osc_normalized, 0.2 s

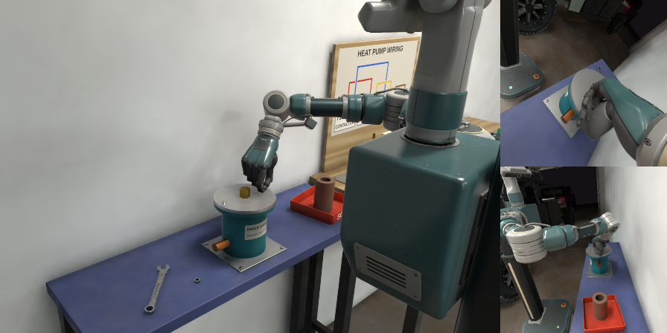R 506 -136 927, 0 -1 -100, -35 94 -1, 1, tips 17 35 106, 19 57 108, 7 44 66, -10 40 59, -21 40 53. Camera -198 606 1407, 66 -65 -38, -69 -72 2

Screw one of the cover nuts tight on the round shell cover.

[0.006, 0.001, 0.004, -0.006, 0.004, -0.621, 1.00, 0.000, 0.000, 0.000, 0.000, 0.000, 0.000, 0.000, 0.003, -0.009, 0.000, 0.006, -0.010, 0.000, 0.000, 0.000]
